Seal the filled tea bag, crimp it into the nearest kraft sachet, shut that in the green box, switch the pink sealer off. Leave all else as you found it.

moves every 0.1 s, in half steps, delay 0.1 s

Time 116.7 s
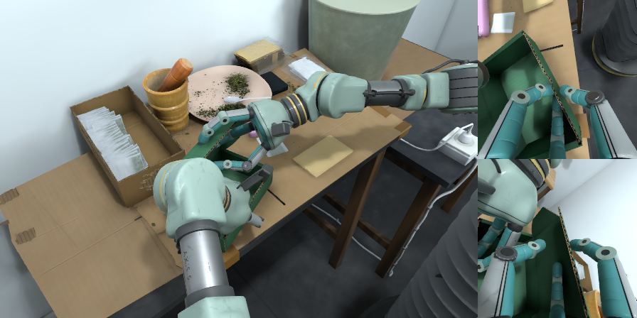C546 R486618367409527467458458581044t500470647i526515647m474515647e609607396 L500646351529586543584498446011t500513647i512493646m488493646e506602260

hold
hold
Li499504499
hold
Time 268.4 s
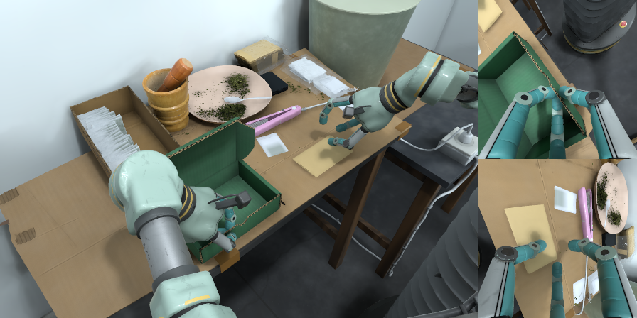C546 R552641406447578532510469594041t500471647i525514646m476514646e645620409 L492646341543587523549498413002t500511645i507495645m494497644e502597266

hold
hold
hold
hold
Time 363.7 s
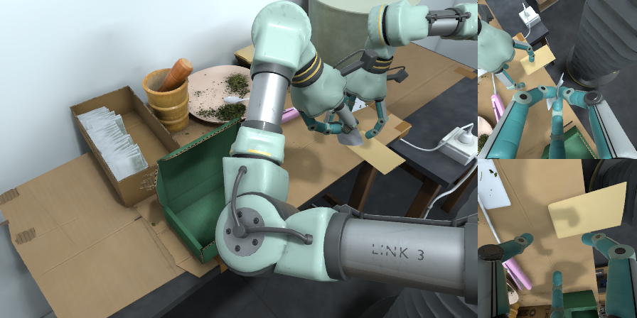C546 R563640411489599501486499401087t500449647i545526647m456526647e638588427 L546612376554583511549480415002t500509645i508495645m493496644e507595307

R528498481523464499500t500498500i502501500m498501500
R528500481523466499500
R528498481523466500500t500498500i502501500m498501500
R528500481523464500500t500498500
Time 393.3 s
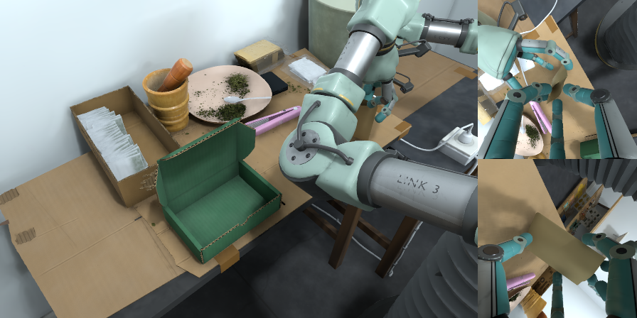C546 R569638416459555427473416452088t500448647i545526646m455526646e655600426 L565619407514596525557513419023t500520646i517490646m483490646e528595337

L498478493
L498474493t500503500i503498500m497498500
L498476493i502499500
L500480494
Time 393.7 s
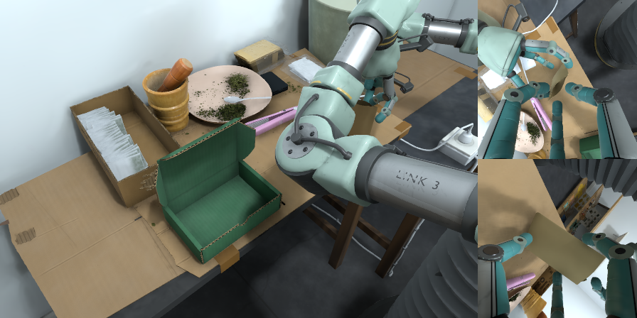C546 R569638416459555427473416452089t500448647i545526647m455526647e655600426 L565616407514596525557513419031t500523646i520488646m480488646e526592337

L500486494
hold
hold
hold
L495498490502500499500
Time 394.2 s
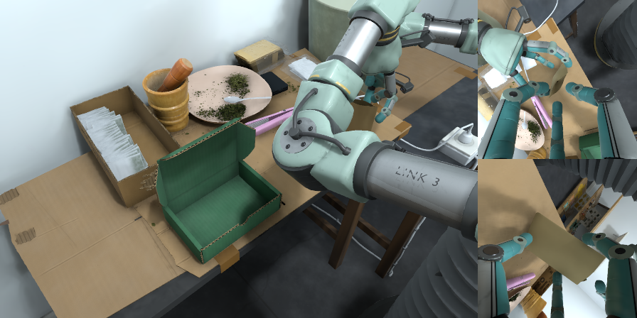C546 R569638416459555427473416452089t500448647i545526647m455526647e655600426 L565614406514596525557513419032t500524646i521488646m479488646e525590337

L487498480507498498500
L473498459516498494500e474542448
L459498440524496490500t500501500e465562421
L445498423531496486500e463580393
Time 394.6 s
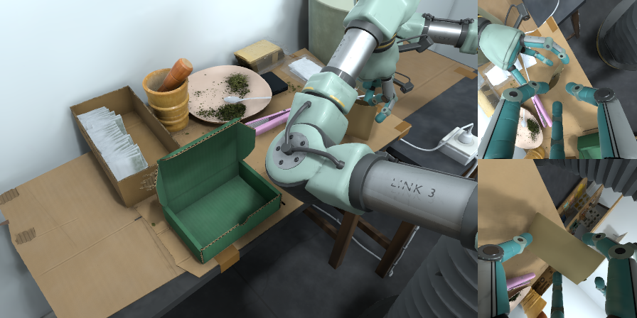C546 R569638416459555427473416452089t500448647i545526647m455526647e655600426 L562614402516594531558517420032t500524646i521488646m479488646e523593333

L438498413534496485500e468588374
R498496493505500497500 L435500408536494485500e482590363
R497496489512500493500 L437500409536494485500i501500500m499500500e496590359
R492496483522500488500 L437500409536494485500e511586357
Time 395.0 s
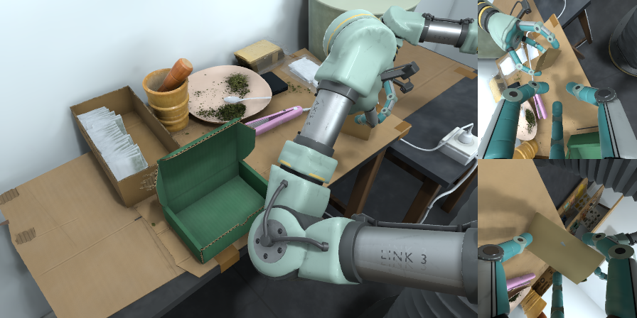C546 R568638415460556428472417451089t500448647i545526647m455526647e655599426 L551614388523583551563527427033t500525646i521488646m479488646e517608312

R490498478530500484500 L437502409536496485500t500501500i501499500m499499500e528584356
R488498476535500481500m500500499 L442514408535494487500e551584356
R486500475537500480500 L448530408535492487500t500502500i501499500m498499500e575586359
R486502475537500480500i500500499 L465554413528492490500i501499500e599586375
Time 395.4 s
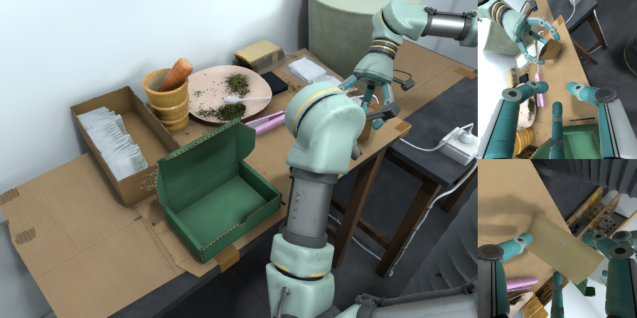C546 R567639412467572440464431437089t500448647i545526647m455526647e654596427 L540615372528567569568537436035t500526646i522487647m478487646e521623285

R488504476537500480500m501500500 L481574422521492494500t500502500i502499500m498499500e617582393
R488504476535500481500 L498588430516492496500e630572411
R490506476535500481500 L502594436514490496500t500502500i502499500m498499500e637560426
R490508478535500481500i499500500 L504586443511492497500e626544439
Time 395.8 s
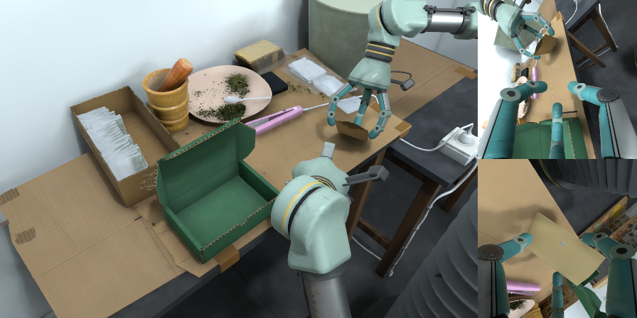C546 R565641408477588458457452424089t500448647i546526646m455526646e649590429 L537628358527555579573542445039t500528646i524486647m476486646e541638264

R489510480537500480500i499500501 L503574449509492497500e607530456
R489512480537500480500 L503554463e575518472
R489514480537500480500 L503536476504496499500
R491514481535500479500 L501516488
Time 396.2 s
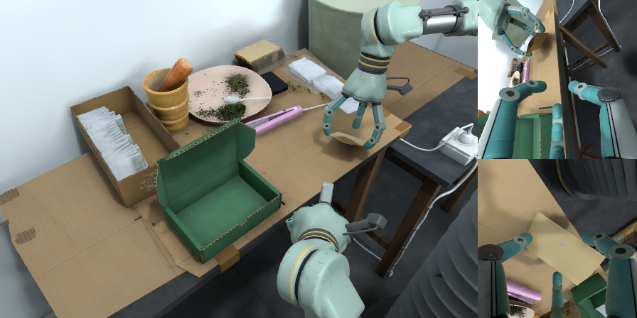C546 R563643405489597479453476415089t500448647i546526647m455526646e640585428 L537641350525551583576543451042t500529646i525486647m475486646e561644254

R491516481535500479500 L502506494
R492516483535500479500
R494516484537500482500
R494516486537500482500
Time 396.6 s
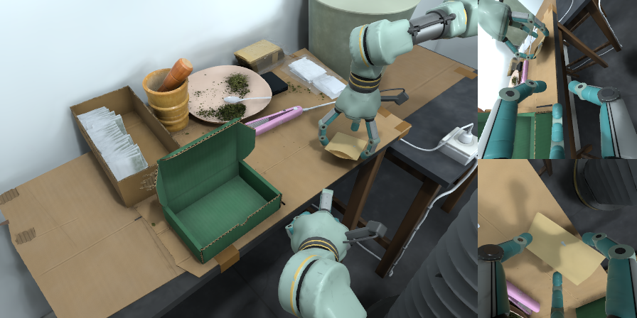C546 R561647403502600501451502413089t500448647i545526647m455526646e628581424 L537643349524550583576544452042t500529646i525486647m475486646e565645253

R496514486535500481500
R497512491530500484500
R498508493522500488500t500499500i500501500m499500501
R501502498512500493500
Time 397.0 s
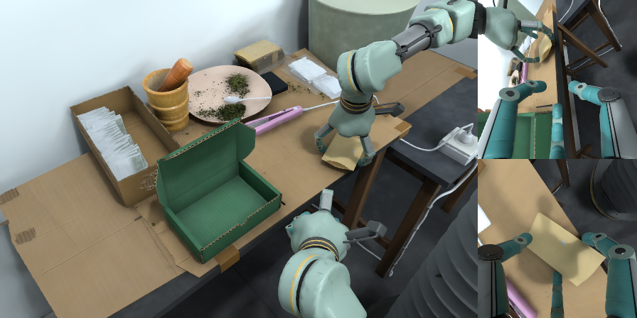C546 R560650401513597521453525416089t500448647i545526647m455526646e616577418 L537643349524550583576544452042t500529646i525486647m475486646e565645253

Rt500498500i502502499m498501500
Rt500498500i502501500
R504496501t500499500
R502486499502500499500
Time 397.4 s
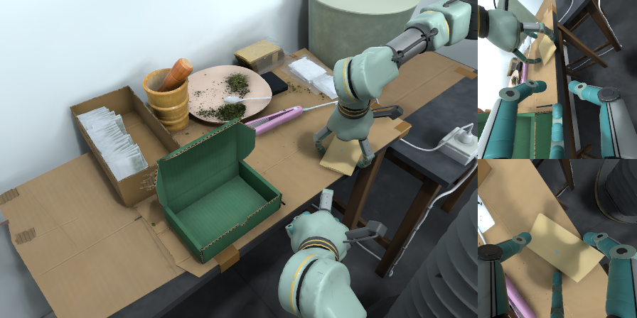C546 R560650401515596525453529416093t500446647i547528647m453527647e613576416 L537643349524550583576544452042t500529646i525486647m475486646e565645253

R502476499504500499500t500501500i499499500m501500500
R501470498505500497500m502499500e492482498
R502472499505500497500t500503500i498498500m503499500e489486495
R502480499t500501500i499499500m501499500
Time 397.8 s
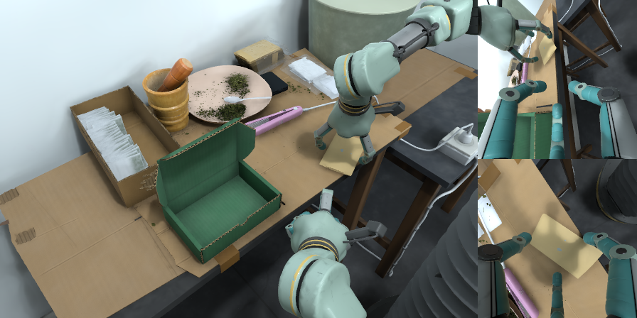C546 R560646401516595527454532417092t500446647i547527647m454527647e612573416 L537643349524550583576544452042t500529646i525486647m475486646e565645253

R502486499502500499500t500501500i499499500m501499500
R504492501502500499500t500504500i496498500m504498500
Rt500501500i498499500m502499500
R502496501502500499500t500502500i498499500m502499500
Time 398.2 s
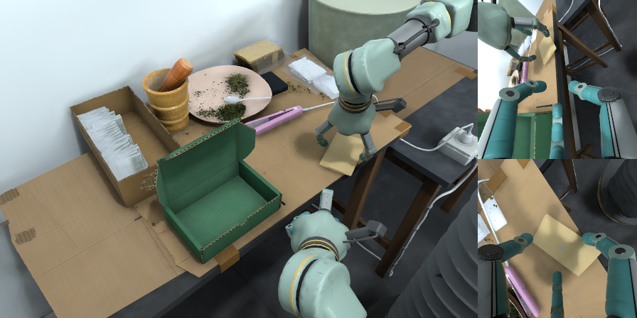C546 R561644401517594529454534418085t500450647i544525647m456525647e611572415 L537643349524550583576544452042t500529646i525486647m475486646e565645253

R502496499t500505500i496498500m504498500
R502496499502500499500
Rt500505500i496498500m504498500
R504496501t500505500i496498500m504497500
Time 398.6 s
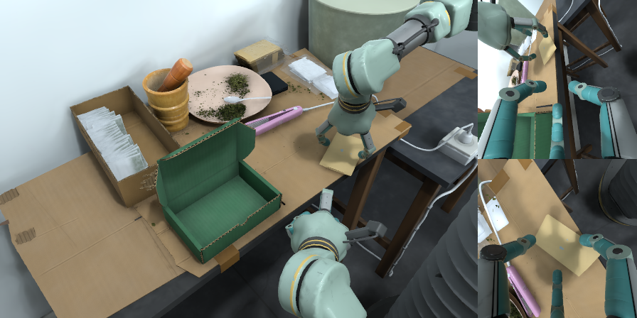C546 R561644401518594530454535418077t500454647i541523647m460523647e610571415 L537643349524550583576544452042t500529646i525486647m475486646e565645253

R504496501502500501500t500505500i496497500m504497500
R504496501502500499500t500505500i496497500m504497500
Rt500505500i495497500m505498500
R502498501502500499500t500505500i495498500m505498500
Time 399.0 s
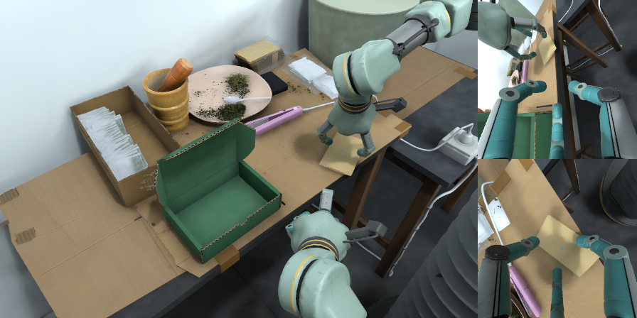C546 R561644402519593531455536419066t500460647i536521647m464520647e610571415 L537643349524550583576544452042t500529646i525486647m475486646e565645253

Rt500505500i495498500m505498500
Rt500501500i499499500m501499500
Rt500502499i498499499m502499499
Rt500501500i497498500m502498500
Ri498499500m502499500
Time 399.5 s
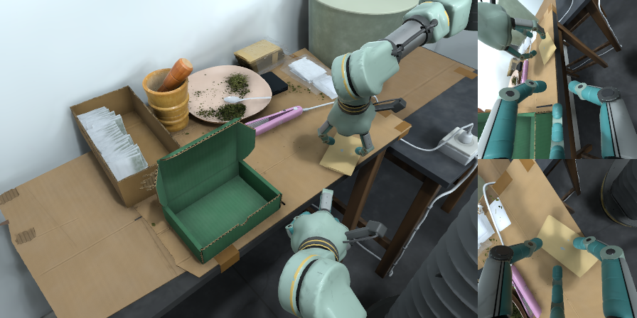C546 R561644402519593532455537419056t500465647i532518647m469518647e609570414 L537643349524550583576544452042t500529646i525486647m475486646e565645253

Rt500501500
hold
hold
R504496501 L504496501
R506496502 L505496504
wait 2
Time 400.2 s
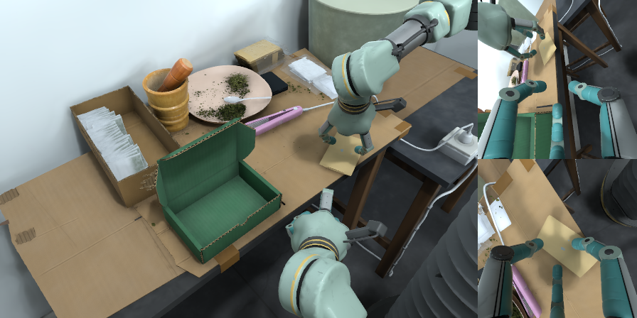C546 R561644402519593532455537419053t500466646i530517647m470517647e609570415 L537642349524550583576544452042t500529646i525486647m475486646e565645253

hold
R502506499
R503514497
R503524497
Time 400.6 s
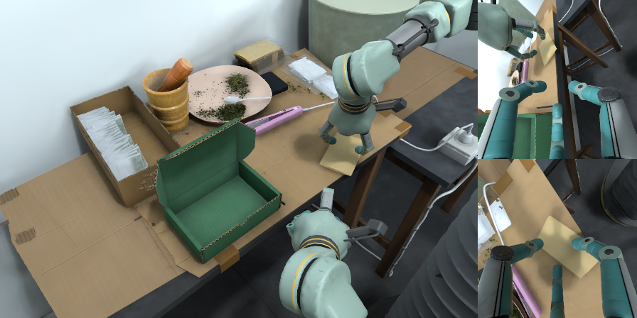C546 R561645402519593532455537419053t500466646i530517647m470517647e610570415 L537642349524550583576544452042t500529646i525486647m475486646e565645253

R503528497
R502528499
R502522499
R502514499
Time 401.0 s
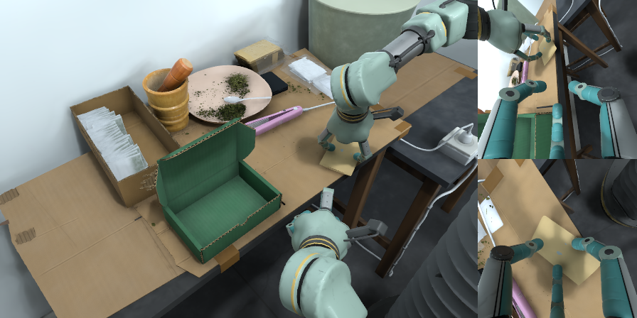C546 R561650402519593532455537419053t500466646i530517647m470517647e609574414 L537642349524550583576544452042t500529646i525486647m475486646e565645253

R502504499502502501500
R501498498500508500500
R499498496500516500500
R494498492500526500500
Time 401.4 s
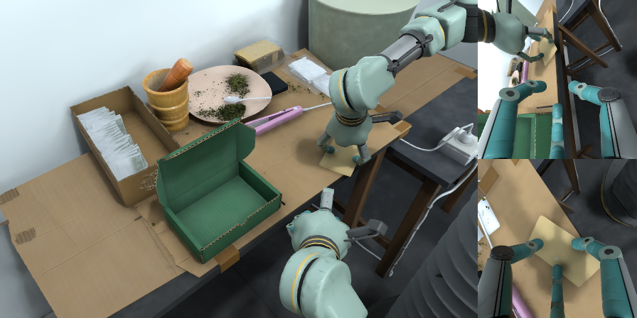C546 R561651401520593532452538420052t500466646i530517647m471517647e609576413 L537642349524550583576544452042t500529646i525486647m475486646e565645253

R493498489500534500500
R491498489500540500500i499500500
R491498489499542502500
R491498487499542502500
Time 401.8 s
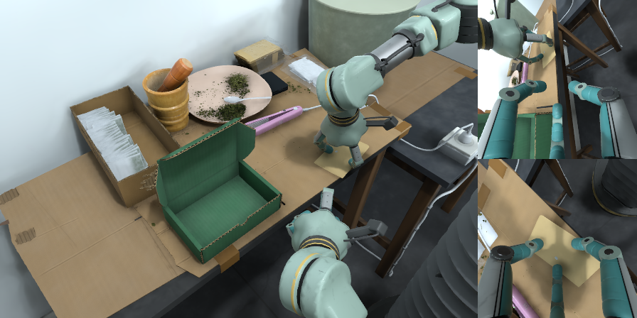C546 R559651399527593527437538432052t500466646i530517647m471517646e606574410 L537642349524550583576544452042t500529646i525486647m475486646e565645253

R491498487500542500500
R491498487500542500500i500501500
R491498489500542500500
R491498489500540500500
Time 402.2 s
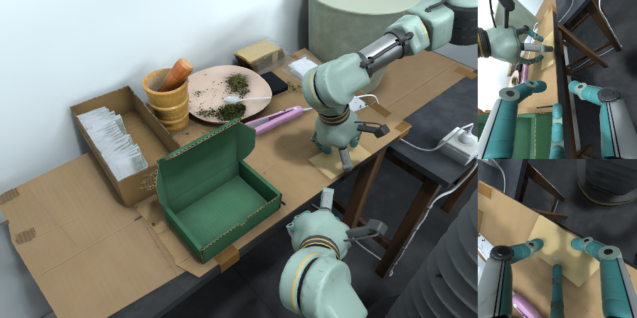C546 R557651397533593519421538452051t500466646i529516646m471516646e602573407 L537642349524550583576544452042t500529646i525486647m475486646e565645253

R493498489500540500500
R491498487499542502500
R491498487499542502500
R493498488500542500500
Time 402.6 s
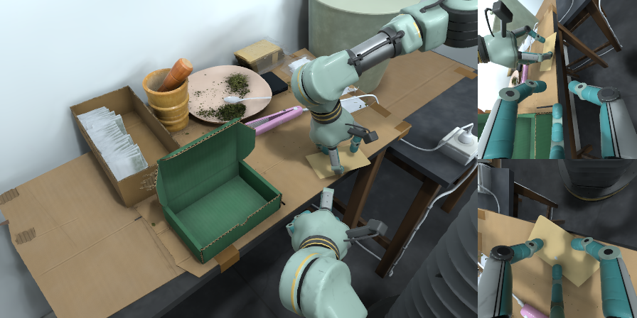C546 R555651395536593510411538474051t500466646i529516646m471516646e599573404 L537642349524550583576544452042t500529646i525486647m475486646e565645253

R493498488500540500500i501502500
R493498488500542500500
R493498489500542500500
R493498489500542500500i501501501m499502501
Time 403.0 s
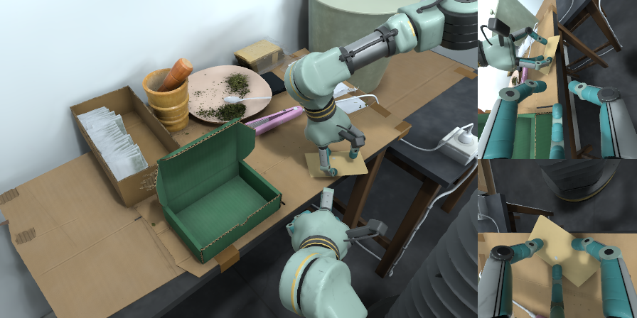C546 R554651392538593500407538498052t500466646i529517646m471517646e597573402 L537642349524550583576544452042t500529646i525486647m475486646e565645253

R491498487499542502500
R491498487499542502500
R493500488500542500500
R493500488500540500500m501501500
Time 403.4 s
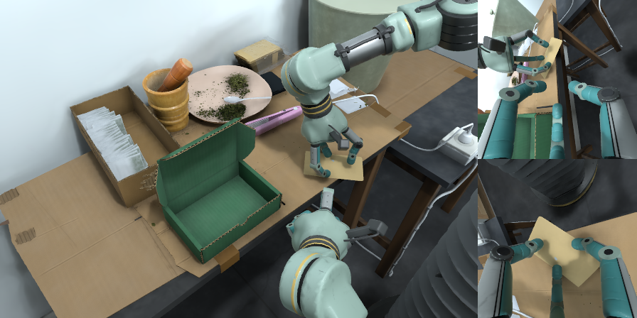C546 R552651390536593490410538523053t500466646i530517647m469517647e597573401 L537642349524550583576544452042t500529646i525486647m475486646e565645253

R494500486500540500500
R494500486499542502500m502501500
R493500488499542502500i501501500
R493500488500542500500
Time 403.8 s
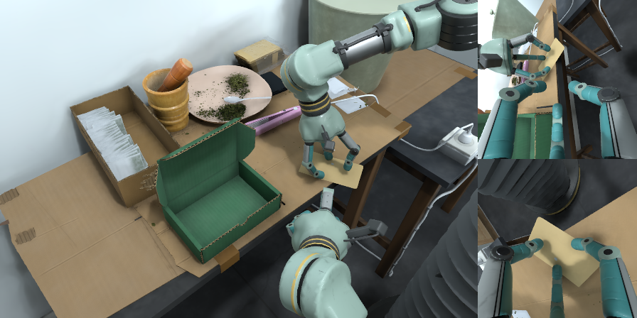C546 R550651388532593482419537545052t500466646i529517647m470517647e597573401 L537642349524550583576544452042t500529646i525486647m475486646e565645253

R493500488498542499500
R493500488500542500500
R496500486499542502500m502501499
R496500486499542502500
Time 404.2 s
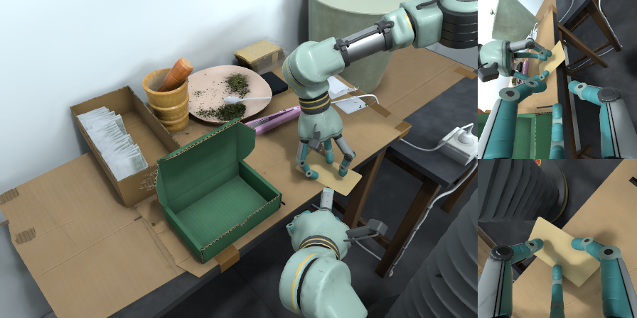C546 R547651385527593474434537565052t500466646i529517647m470517647e598572403 L537642349524550583576544452042t500529646i525486647m475486646e565645253

R496500486498540501500
R497498491498534499500
R498498491500526500500
R500498494500514500500
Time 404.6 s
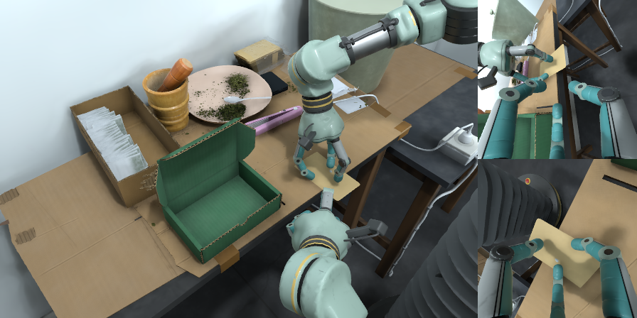C546 R546651383520593468451538579051t500466646i529517646m472518646e600572405 L537642349524550583576544452042t500529646i525486647m475486646e565645253

Rm499500501
R502492499m499499501
R502482499i502502500
R504468501i501501500m499499500
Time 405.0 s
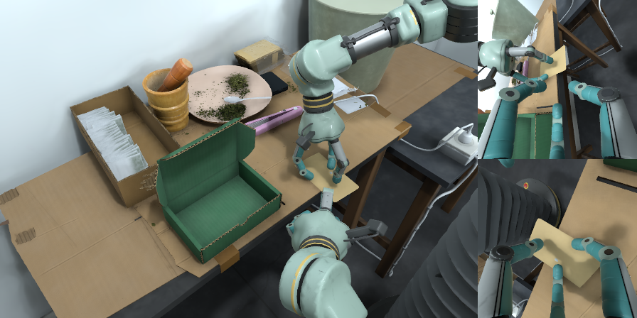C546 R546651382518593467454538581052t500466646i530517647m471518647e601571406 L537642349524550583576544452042t500529646i525486647m475486646e565645253

R504460501i500499500
R504462501i499499500
R502470499
hold
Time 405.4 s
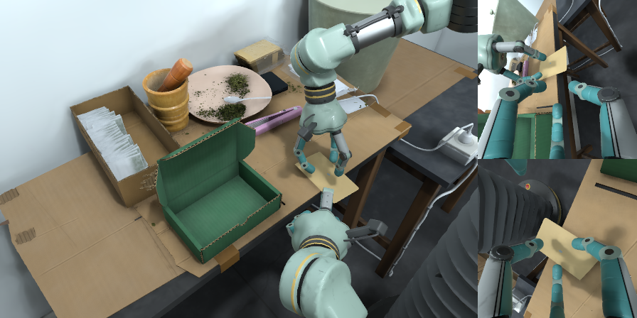C546 R546645383518593467454538580052t500466646i530517647m470517647e601568408 L537642349524550583576544452042t500529646i525486647m475486646e565645253

R502490499
hold
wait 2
R503494509500496506500
R505490518501490511500t500499500i501500500m499501500
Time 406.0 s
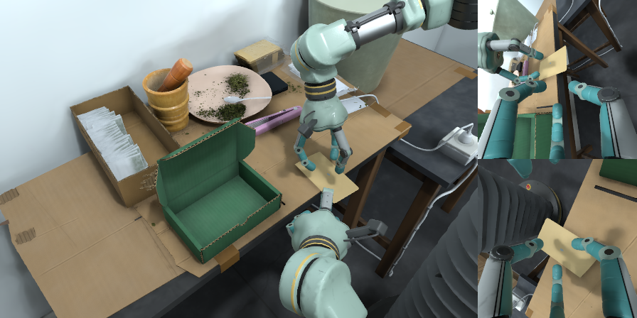C546 R546643382518593467454538580052t500466646i530517647m470517647e601566408 L537642349524550583576544452042t500529646i525486647m475486646e565645253

R507484533499482518500
R508482544499476525500t500498500
R508480550498472529500t500499500
R508480552500470529500t500499500i501501500m499500500
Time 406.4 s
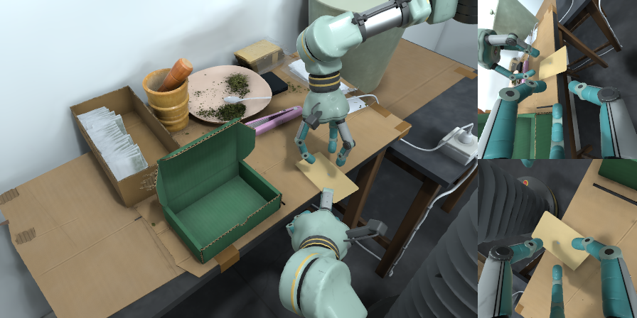C546 R546641388512594468443533575054t500465646i530517647m470518647e606565412 L537642349524550583576544452042t500529646i525486647m475486646e565645253

R509480553500470529500 L507502504498494499500
R509480553500472529500t500499500i501501500m499501500 L514506508498486499500i501500500
R509478553500472529500 L527512516498476499500
R508478552500470529500t500499500i501501500m499501500 L533516522498468499500
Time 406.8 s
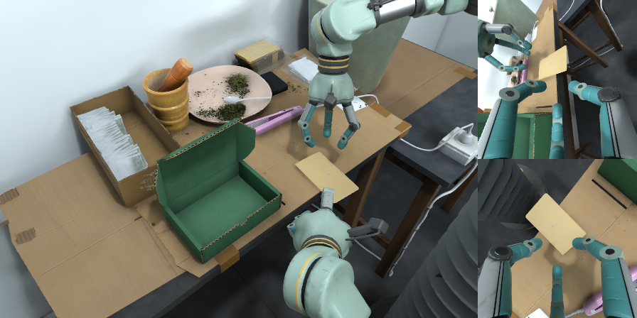C546 R547638397500595469425521563056t500464646i531518647m469518647e615566420 L538643350522550584578543454042t500529646i525486647m475486646e567646254

R508478552500470529500 L538518528498462499500
R508480550498472527500 L536516527496462501500e618514552
R506486535499482518500 L526510518498474501500e565504519
L510504507498486499500e502498480
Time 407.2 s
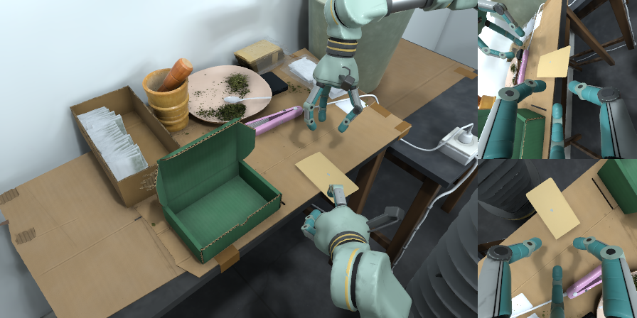C546 R547635407489594468413507548058t500463646i532519647m468519647e623568424 L543647355504552586586542471042t500529646i526486647m475486646e587649262

L502500499500496500500e459494455
Le444490450
R501496502501498504500t500499500m499500500 L504500499500496500500e457492460
R504490520500488513500 L517508511498484499500e513498491
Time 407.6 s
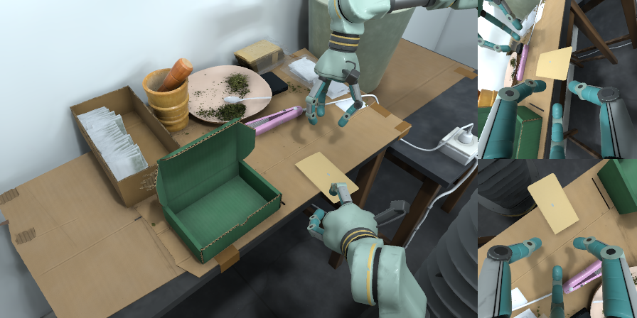C546 R547634409487593467411503545058t500463646i532519647m468519647e625569425 L544647356498552585587542476042t500529646i526486647m475486646e585648256

R506486535499482518500 L526512518498476499500e561504520
R508488529500484515500 L523508515500480500500e547504516
L512502508e501500496
R501496502i501500500 L504500501500496500500t500501500e470496481
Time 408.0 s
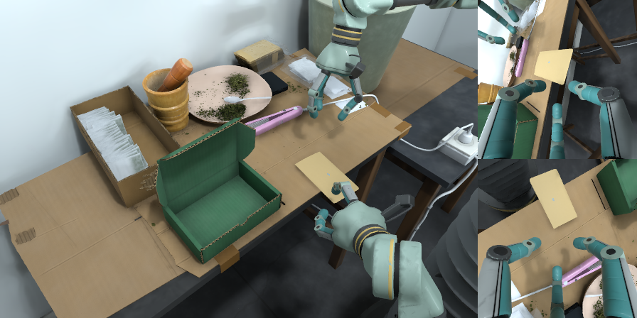C546 R548633414482592465407496537059t500462646i532519647m467519647e628570427 L547649358489553584590542485042t500529646i526486647m475486646e590648256

R499492512500492508500 L508504507498488499500e510500503
R502486530499484518500 L521512514498476499500e562502529
R507488533499484518500 L524510518498476499500e551502524
Le495500496
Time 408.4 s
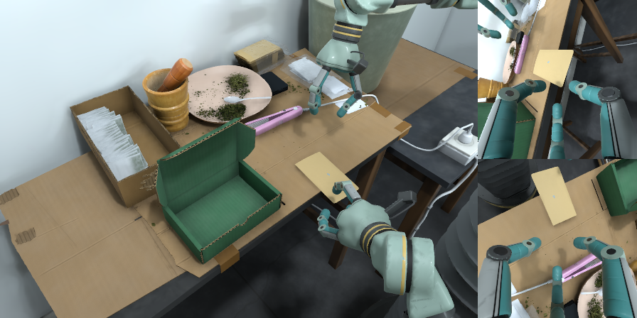C546 R547632416479591464406491532059t500462646i533519647m467519647e630571427 L549651359483554583591541492043t500530646i526486647m475486646e592648255

Le441498474
Le420496468
Le415494469
R499496498500498500500t500499500i501501500m499501500 L502498499500498500500e419490476
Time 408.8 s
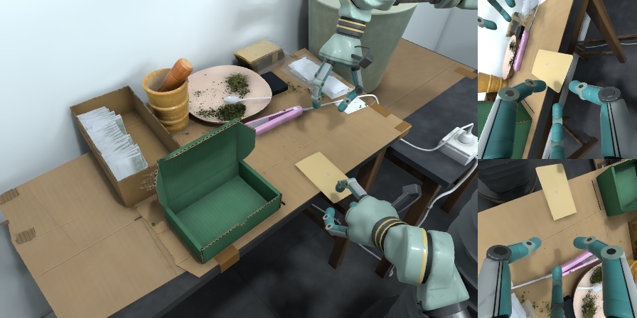C546 R548631419476590463405486528060t500462646i533519647m467519647e631572428 L550651361478554581591541497043t500530646i526486647m475486646e587647253

R498494514497494510500 L512504508500488500500e482500503
R492492533496490522500 L524512518498476499500e559510534
R496494534495492524500 L526512518498476499500e552512534
Le485504514
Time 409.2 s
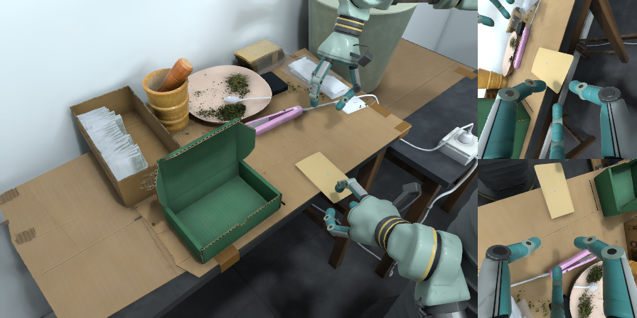C546 R547630421472588461405482525061t500462646i534519647m467519647e632574428 L551653362472554579591541503043t500530646i526486647m475486646e583647252

Le420496495
Le396490492
Le391484495
Le391480501
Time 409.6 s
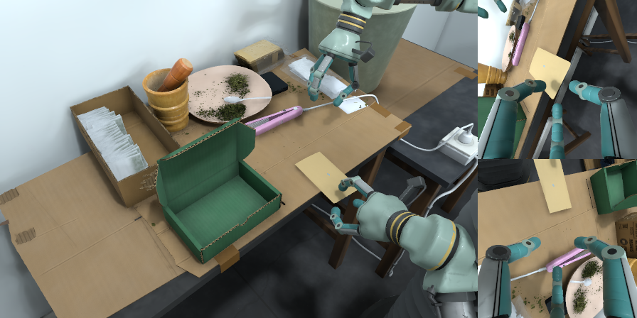C546 R547630424468585459406476524062t500462646i534519647m466519647e633576428 L554653364467555577591542509043t500530646i526486647m475486646e576647253

Le393476508
R502498499 Le395474515
Le400470521
R501496498500498500500 Le405466526
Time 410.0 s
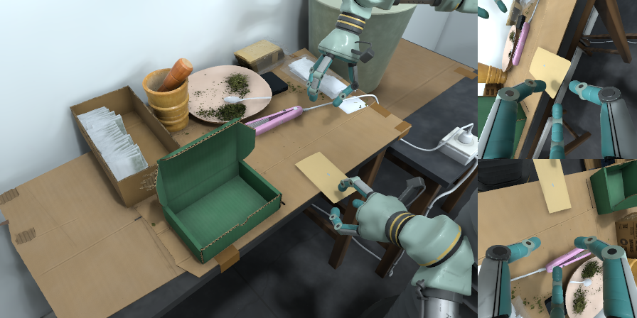C546 R547630424468585459406476524062t500462646i534519647m466519647e633576428 L553653363467555577591542509043t500530646i526486647m475486646e557643253

R498498501499500502500t500501500i499499500m501499500 L504500501500498500500e426472532
R484504512492504512500t500504500i494497499m506497499 L513508512498486499500e491504545
R475510522487508521500t500501500i499499500m501499500 L523512521498476499500e549532554
R482508520488508519500 L522510519498478499500e544528548
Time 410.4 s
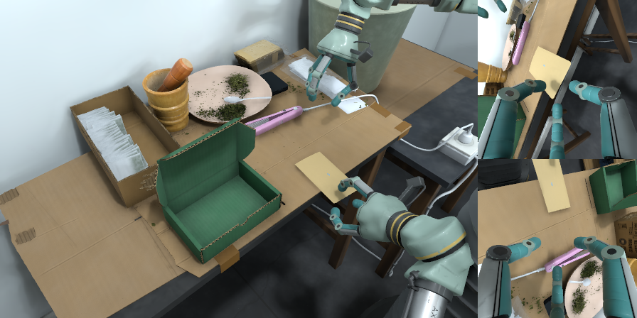C546 R545630425466584458407474525058t500463646i532519646m468518646e633576428 L554654364465555576590542511043t500530646i526486647m475486646e545639258

R493502510495504511500 Le505508533
R497498503499502504500t500501500i499500500m501500500 L503498503i499500500e476492524
R482506505493508508500t500504499i494497499m506497499 L499500512500496500500t500497499i495503498m505503498e495500526
R466514509485518516500t500503500i498499500m502499500 L493502523498492499500t500498500i499500500m501500500
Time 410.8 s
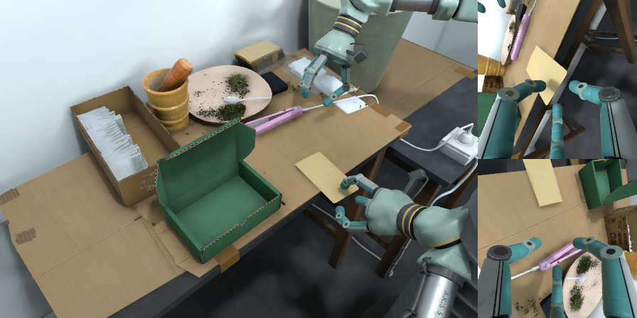C546 R543632427457579455410468529058t500463646i532518647m468518647e632580427 L556655367458555572589542520043t500530646i525486647m475486646e549642265

R458524515479524523500t500503499i497498499m503498499 L488502532i497502499m503501499
R455524518478526525500t500501501i500500501m500500501 L486498533t500499501i501499501m499500501
R453524517480526525500t500501500i497498500m503498500 L483498528t500498500i497501500m502501500
R454522514481524523500t500501501i499500501m500500501 L485496523t500498500i499501501m501501501
